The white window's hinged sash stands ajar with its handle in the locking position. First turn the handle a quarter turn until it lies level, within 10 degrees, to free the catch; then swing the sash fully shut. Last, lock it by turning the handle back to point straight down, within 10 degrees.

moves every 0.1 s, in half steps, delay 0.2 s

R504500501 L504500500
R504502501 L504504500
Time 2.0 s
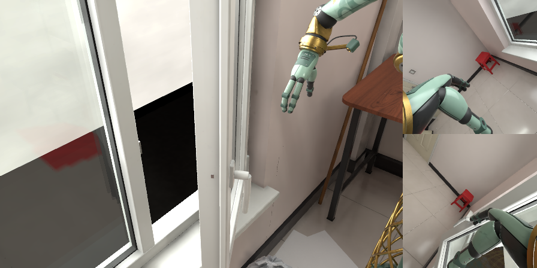C534 R554606437500600500432500427081t513490603i518589604m503590605e600533425 L604586362500600500568500573081t513510603i518411604m503411605e670537353

R503512499e496514499 L504514501e496516500
R503526499e499530497 L504526501e496530500
R504536501e499540497 L503536499e498540499
R504544501e494544500 L503546499e496544499
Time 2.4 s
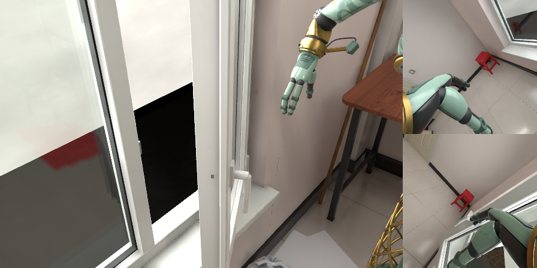C534 R554609437500600500432500427081t513490603i518589604m503590605e599534425 L604589362500600500568500573081t513510603i518411604m503411605e670538353

R503550499e491544501 L504552501e494544498
R503546499e494542500 L504546501e496542499
R504540501e496542499 L504538501e496542499
R504538501e497542497 L504538500e496542499
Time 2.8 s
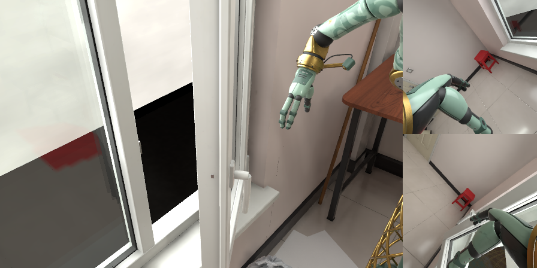C534 R554620437500600500432500427081t513490603i518589604m503590605e599546425 L604600362500600500568500574081t513510603i518411604m503411605e670549353

R504536500e499542497 L504538500e498542499
R504540500e498542499 L503540499e496542500
R502538501e498542499 L502538501e496542500
R502540501e496542499 L504540501e496542500
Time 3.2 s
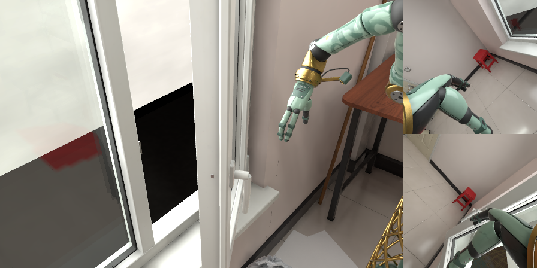C534 R554628437500600500432500427081t513490603i518589604m503590605e599552425 L604608362500600500568500573081t513510603i518411604m503411605e670556352

R503540499e499542497 L504540501e498542499
R504538500e499542497 L503540499e498542499
R504538501e499542497 L503540499e496542499
R504540501e496542499 L504540501e496542499
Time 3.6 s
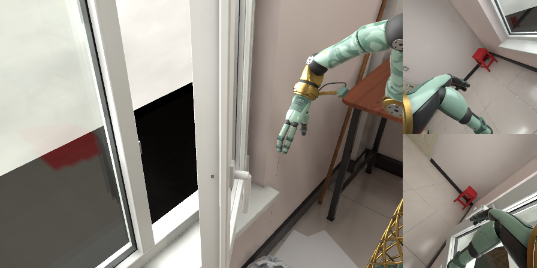C534 R554638437500600500432500427081t513490603i518589604m503590605e599563425 L604618362500600500568500573081t513510603i518411604m503411605e670567353

R502536501e499542497 L504536501e498542499
R503526499e506540496 L504528501e499540502
R503514499e505526498 L503516499e499526502
R504504501e498510499 Le498510499
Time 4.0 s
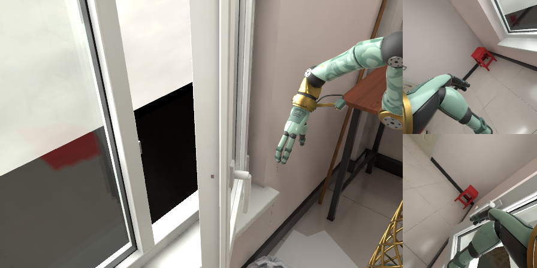C534 R554645437500600500432500427081t513490603i518589604m503590605e599570425 L604625362500600500568500573081t513510603i518411604m503411605e670574353

hold
L504500501
hold
hold
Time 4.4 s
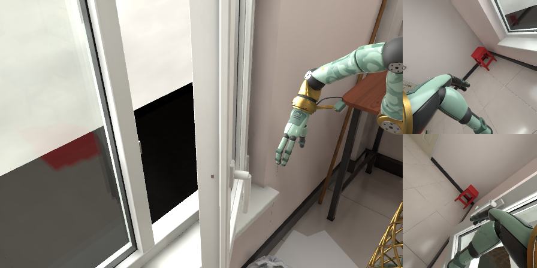C534 R554646437500600500432500427081t513490603i518589604m503590605e600573425 L604626362500600500568500573081t513510603i518411604m503411605e670577353

R492512482489510502500t500507501i500493501m500492500
R483526466477520504500t500512501i500488501m500488500
R484534464473524502500t500512501i500487501m500488500
R488536465474526501500t500512500i500489500m500488500
R489538468475526499500t500511500i500490500m500488500
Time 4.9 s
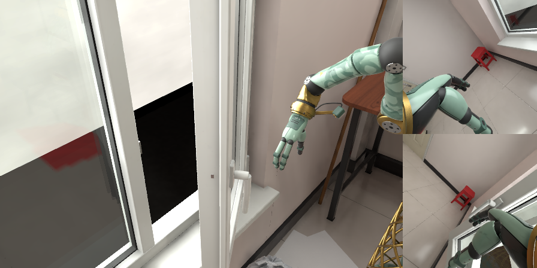C534 R552649433499600491427493432074t513496605i518582606m503583605e598574425 L604626362500600500568500573081t513510603i518411604m503411605e670577353

R491540469475526499500t500510500i500495500m500497500
R490542470475526499500t500502500i500499500m500498500
R487540472477528498500t500507499i500495499m500497499
R487538472479530498500t501521496i500485498m500490498
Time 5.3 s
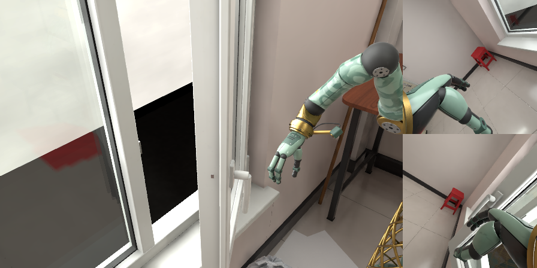C534 R549658425496596473415482451047t513510605i518569606m503570605e590577427 L604626362500600500568500573081t513510603i518411604m503411605e670577353

R486536471479530498500t500505500i500496500m500498500
R484530470477528499500t500494501i500504501
R484524470476528501500m500503501
R485518473476528501500i500504500
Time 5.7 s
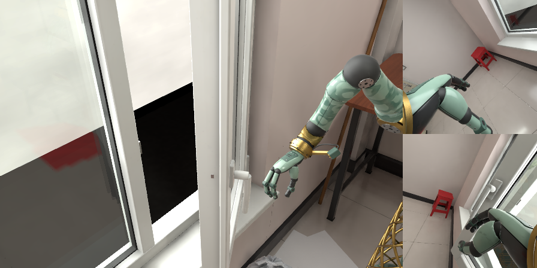C534 R545666418490590458406478474026t513523603i518560605m503564604e582584427 L604626362500600500568500573081t513510603i518411604m503411605e670577353

R487512473476526501500
R488506476477526504500
R490502481477528504500
R492498488477528504500
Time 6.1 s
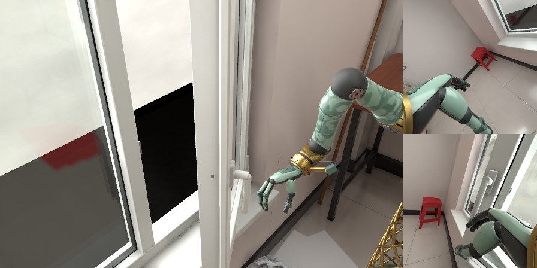C534 R540671410478580444403474501043t513512605i518567605m503567605e577592426 L604626362500600500568500573081t513510603i518411604m503411605e670577353

R494498493478530507500
R497496497480530507500
R500496500483530506500e494520489
R502496507484530507500
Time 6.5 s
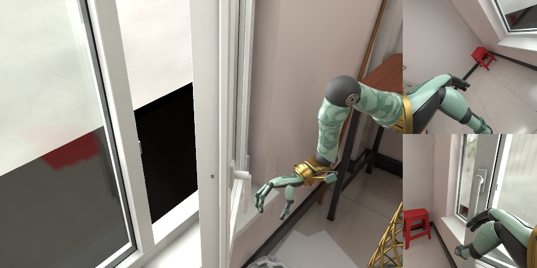C534 R538670408461569439408473528043t513512605i518567605m503567605e574596426 L604626362500600500568500573081t513510603i518411604m503411605e670577353

R501494509486532509500
R500494511487534510500
R499494513488532508500
R496492511488532508500
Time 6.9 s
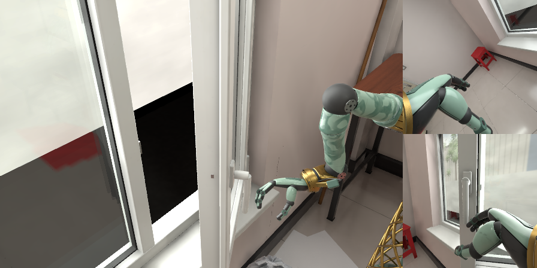C534 R537669409445560442417472549043t513512605i518567605m503567605e573599424 L604626362500600500568500573081t513510603i518411604m503411605e670577353

R490492509490534509500
R481492504488534508500
R473492498486532508500
R464490494483530504500
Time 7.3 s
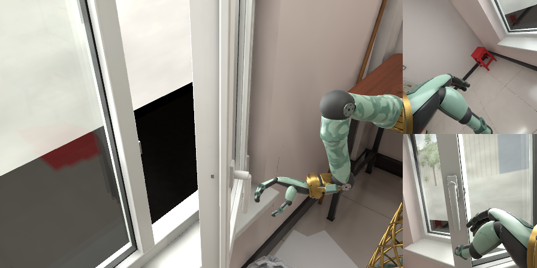C534 R535667412428551453435473571043t513512605i518567605m503567605e572602423 L604626362500600500568500573081t513510603i518411604m503411605e670577353

R460490493481524504500
R476492495489514502500
R494496498
hold
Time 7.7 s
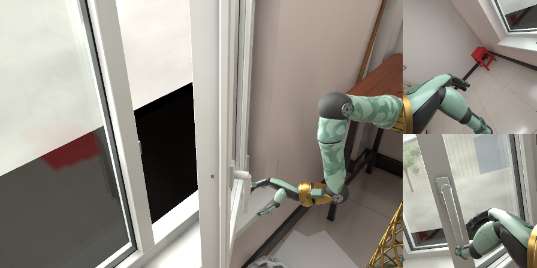C534 R526665411417543465453480586043t513512605i518567605m503567605e571603424 L604626362500600500568500573081t513510603i518411604m503411605e670577353

hold
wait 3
R504498501
hold
hold
